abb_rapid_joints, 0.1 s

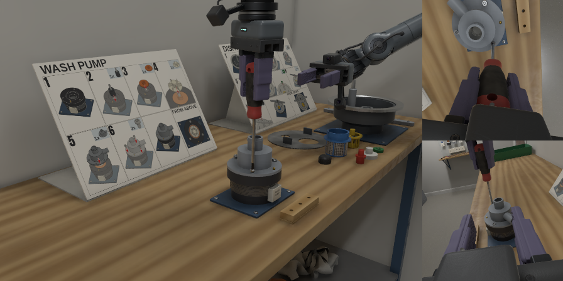R joints 54 71 -88 103 -6 56 51, 416 -185 217, 0 100 -6, 100 0 0, 46. L joints 113 22 -113 117 -68 13 71, 400 79 232, -1 0 -100, -92 38 1, 33. Torso joints 586. Base. Camera -4 689 374, 61 -73 -31, -77 -64 0
T_ROB_R: MoveAbsJ [53.6,71.2,-88.1,103.0,-5.7,56.1,50.7], vmax, fine, tool0;
T_ROB_R: g_MoveTo 45.8;
T_ROB_L: MoveAbsJ [112.6,21.8,-112.8,116.7,-68.2,12.9,70.7], vmax, fine, tool0;
T_ROB_L: g_MoveTo 32.7;
Set_torso [586.5];
Set_base [0.0,0.0,0.0];

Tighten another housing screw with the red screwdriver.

T_ROB_R: MoveAbsJ [53.5,71.3,-88.1,103.1,-5.6,56.1,50.7], vmax, fine, tool0;
T_ROB_L: MoveAbsJ [114.1,20.9,-115.1,116.9,-65.9,13.3,42.3], vmax, fine, tool0;
T_ROB_L: g_MoveTo 0.0;
Set_base [0.0,-0.1,0.0];
